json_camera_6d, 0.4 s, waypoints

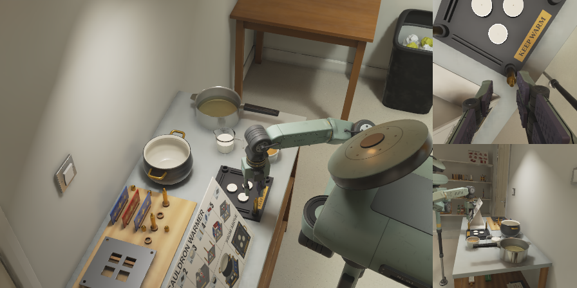R 126 156 1740, 0 70 72, 98 -14 15, 31. Base. Camera 1506, -1 -69 -72
{"arm": {"position": [0.126, 0.156, 1.740], "rotation": [-0.205, -0.704, 0.680, 0.979, -0.144, 0.146], "gripper": 0.031}, "base": [0.000, 0.000, 0.000]}

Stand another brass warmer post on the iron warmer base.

{"arm": {"position": [-0.032, 0.118, 1.728], "rotation": [-0.206, -0.702, 0.682, 0.979, -0.147, 0.145], "gripper": 0.034}, "base": [0.000, 0.000, 0.000]}
